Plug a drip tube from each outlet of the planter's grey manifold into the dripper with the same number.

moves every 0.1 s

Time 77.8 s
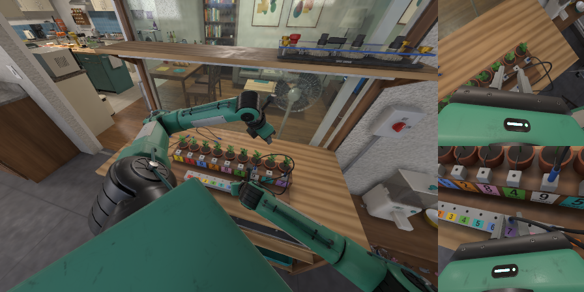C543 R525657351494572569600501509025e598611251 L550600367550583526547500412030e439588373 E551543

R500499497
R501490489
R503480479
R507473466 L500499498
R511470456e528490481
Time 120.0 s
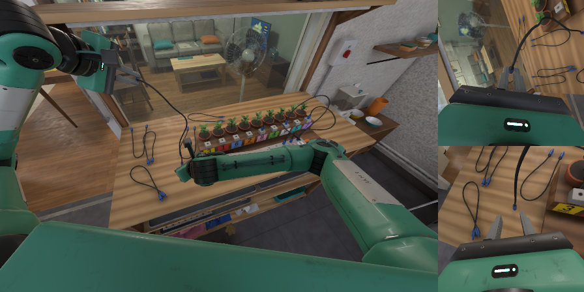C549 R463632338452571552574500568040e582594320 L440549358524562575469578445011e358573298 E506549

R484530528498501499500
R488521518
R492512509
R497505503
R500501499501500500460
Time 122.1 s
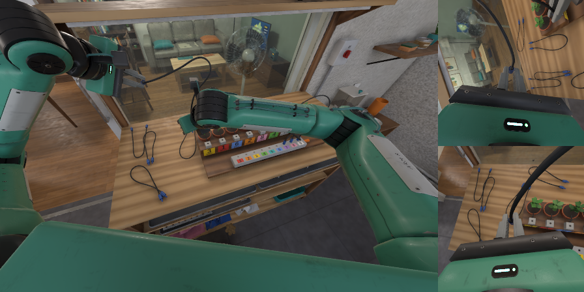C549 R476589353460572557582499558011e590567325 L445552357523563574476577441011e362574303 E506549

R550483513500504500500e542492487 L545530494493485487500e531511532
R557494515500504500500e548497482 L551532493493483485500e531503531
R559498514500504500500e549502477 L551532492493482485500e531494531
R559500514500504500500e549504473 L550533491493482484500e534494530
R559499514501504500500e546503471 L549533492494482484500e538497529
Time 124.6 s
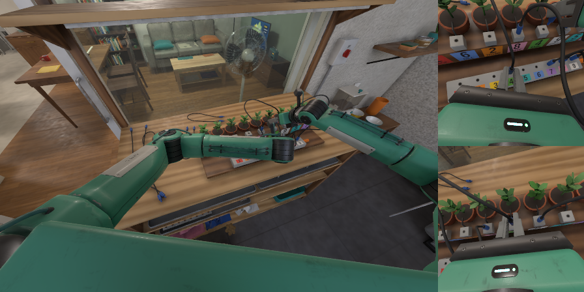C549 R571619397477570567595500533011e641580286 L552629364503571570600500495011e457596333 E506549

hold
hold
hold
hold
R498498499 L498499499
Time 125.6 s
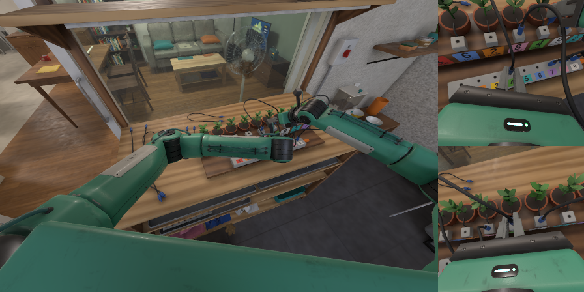C549 R570619397477570567595500533011e641580286 L551629364503571570600500495011e457596333 E506549

R500510498 L500507501
R499510498 L500508500
R499507499 L499507499
R499506499 L499506499
R499506499 L499505499
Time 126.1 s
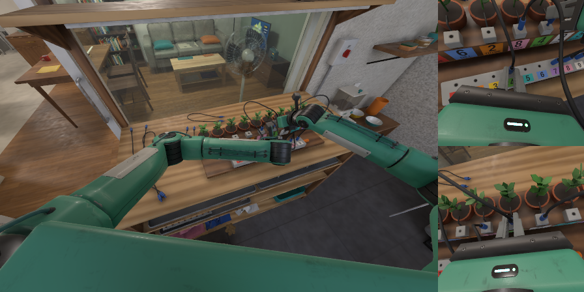C549 R570624397477570568594500533011e641582286 L551633365503571570600500495011e457598332 E506549

L499503499
hold
hold
L499500500
hold
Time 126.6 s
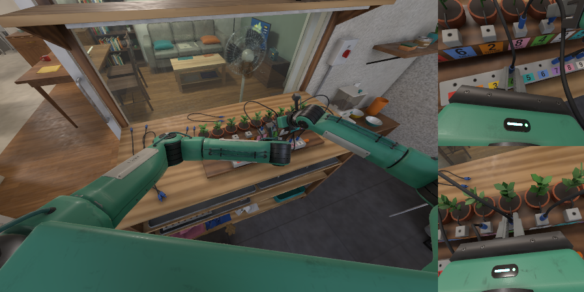C549 R571624397476569568594500533011e641583286 L551634365503571570600500495011e457599332 E506549

hold
hold
L499500500
hold
hold
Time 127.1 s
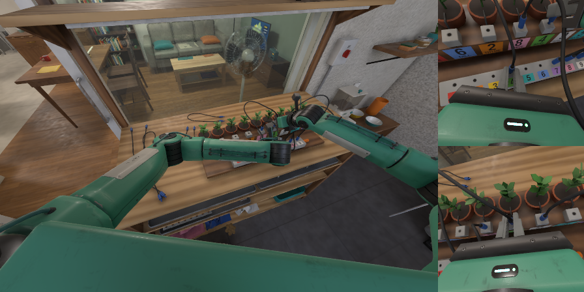C549 R571624397476570568594500533011e641583286 L552634365503571570600500495011e457599332 E506549

hold
R499512499 L499506500
R499518499 L499513500e500502499
R499521499 L499517500
R499525500 L499519500
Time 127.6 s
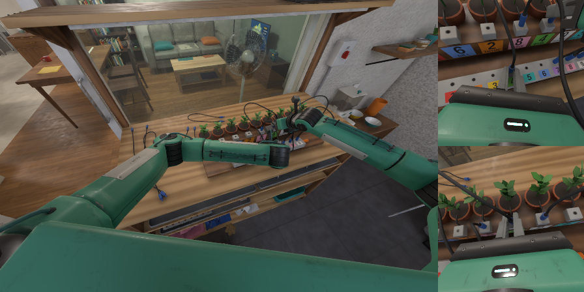C549 R571626398477567570595499533011e641585287 L552636366504568573600499495012e458599333 E506549

R499525500 L499519501
R499520499 L499516501
R499514499 L499507502
R499506499 L499500502
R499501499 L499494502
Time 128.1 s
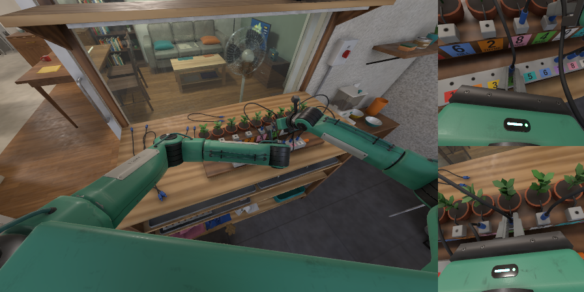C549 R571626397476569568594500533011e641584286 L552637365503571570600500495011e457599332 E506549

R499497499 L499490502
R499496499 L499489502
hold
hold
R499496498
hold
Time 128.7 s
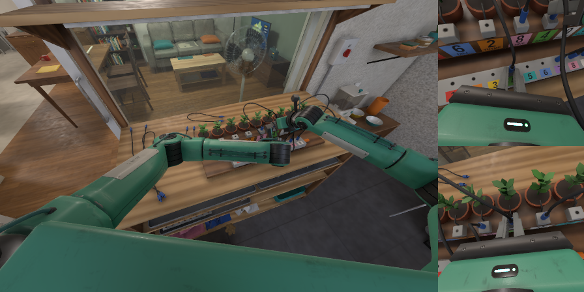C549 R570626396477570567594500533011e640584285 L551636363503573568600500495011e457599331 E506549

L499491502503500499514
L499495502
R499496499500500500514 L499502500502500500500
R499497499 L499506498
R499499498 L499500497
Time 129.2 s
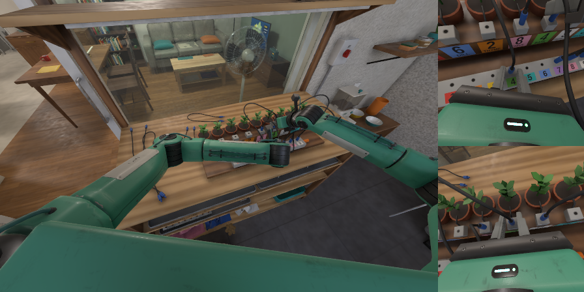C549 R570625397477570567594500533025e640583286 L551637364503571570600500495025e457600331 E506549

L498491490
R499500498 L497480481e502493503
R502491490 L494469471e501490504
R505480480 L490461463e502490504
R506467471 L486457461500501502500e501488505
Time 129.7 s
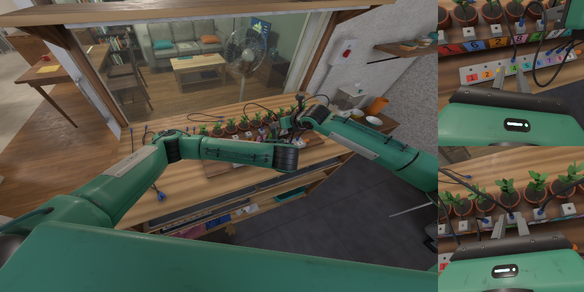C549 R572620391477570567595500533025e643581282 L549622350504571570600500495025e457596332 E506549

R505458466 L483455465500503504500e501482507
R499452468 L483452477500507508500e498458515
R492449472 L482453489500511513500e494434520
R486448475 L473462502500515517500e479422519
R480450476500499500500 L463474512500517520500e464421514
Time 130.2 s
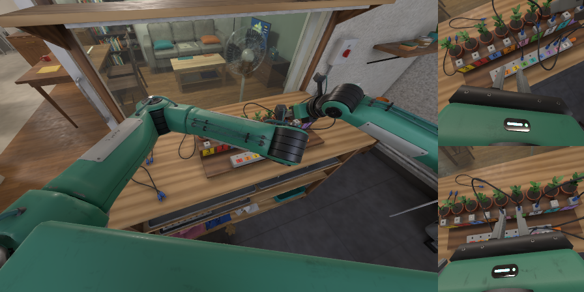C549 R570593375477570567595500533025e649571276 L537599344502571570594522475025e452569341 E506549

R469461477500498499500 L452486520499517520500e453429506
R460474477500496500503 L445495523499517520500e442452501
R450486478500494500500 L442498525499518520500e439472496
R444495479500493500500 L442498524499518520500e438481492
R441498479500493500500 L443498524499518520500e440484488
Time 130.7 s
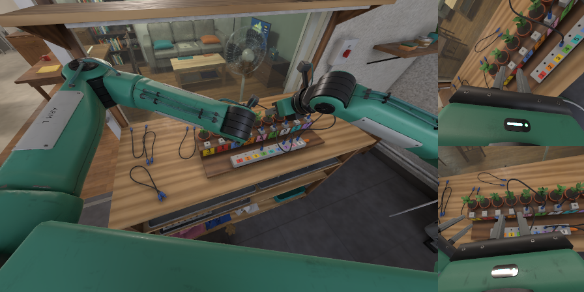C549 R545583363470570565591500541028e644567286 L507597357498572569565553446025e422545340 E506549

R441498478500493501504 L443498524498518520503e441486484
R442498477501493501500 L444498524498518519500e444488480
R441499477501493500500 L444498524499518519500e447488476
R441499478501493500500e461499536 L444499524499518519500e451491474
R442498478501493501503e459498533 L445498524498518520500e454492473
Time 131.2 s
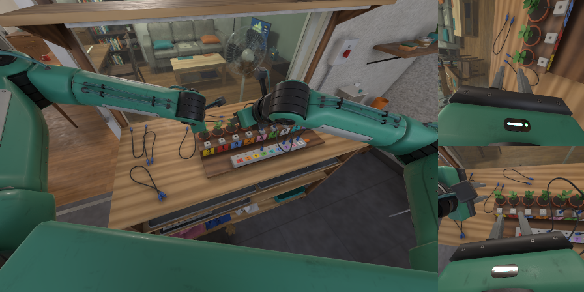C549 R513582351462569561585500553035e626567306 L477596371495573568520567429028e392537328 E506549

R443498478500493501500e456499531 L445498524498518520500e458494472
R443501478500493501500e452501529 L446498524498519519500e460497470
R444506479501493501500e453505525 L446497524498519519500e465499471
R447513479502494501503e454509520 L446498524498518519500e471500473
R449521480501494501500 L447499524497518520500e474502475
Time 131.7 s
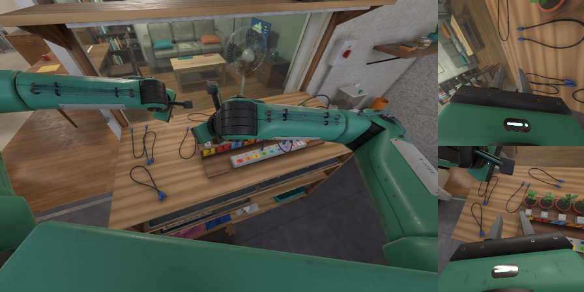C549 R482587340453567557578500563038e600568321 L446596385491574567469562428028e370535311 E506549

R452527481501493501500 L448499524497519520500e477502476
R459533483501494501500 L450505523497519519500e482503480
R467539485501495501500 L452512522497519519500e486507485
R479546491 L454521521497519519500e490509490
R491549495 L456528520497519519500e491517493
